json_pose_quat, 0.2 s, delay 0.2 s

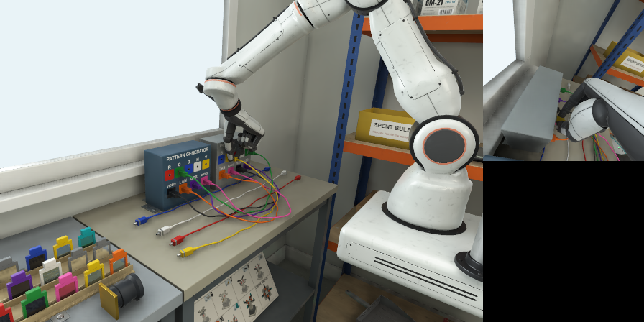R 639 -39 122, 23 -5 -97, -22 -98 -1, 0, tips 19 52 176, 23 81 178, 10 65 89, -14 61 79, -31 59 72. Base. Camera 6 783 427, 56 -77 -30, -79 -60 6
{"arm": {"position": [0.639, -0.039, 0.122], "rotation": [0.010, 0.987, -0.110, 0.120], "gripper": 0.000, "thumb": [0.019, 0.052, 0.176], "index": [0.023, 0.081, 0.178], "middle": [0.010, 0.065, 0.089], "ring": [-0.014, 0.061, 0.079], "little": [-0.031, 0.059, 0.072]}, "base": [0.000, 0.000, 0.000]}

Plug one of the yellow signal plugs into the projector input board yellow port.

{"arm": {"position": [0.646, -0.039, 0.123], "rotation": [0.010, 0.985, -0.117, 0.130], "thumb": [0.028, 0.076, 0.168], "index": [0.027, 0.056, 0.167], "ring": [-0.015, 0.061, 0.078], "little": [-0.030, 0.059, 0.072]}}
